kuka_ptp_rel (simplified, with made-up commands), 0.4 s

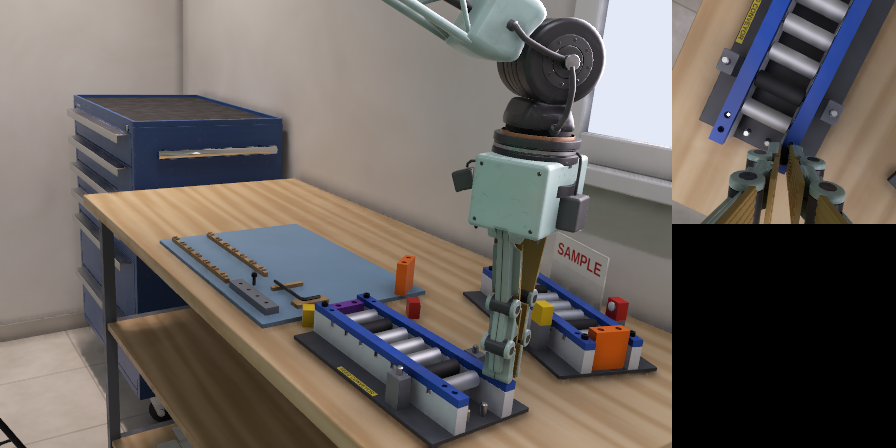R joints 27 77 40 0 64 46, 993 -486 77, -1 0 -100, 95 30 -1, 8. Torso joints 264. Base. Camera 421 -951 429, 55 79 -27, 83 -56 6

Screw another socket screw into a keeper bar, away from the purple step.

PTP_REL {A1 0.04, A2 -0.36, A3 0.90, A4 0.21, A5 -0.84, A6 35.27}
GRIP(0.0)
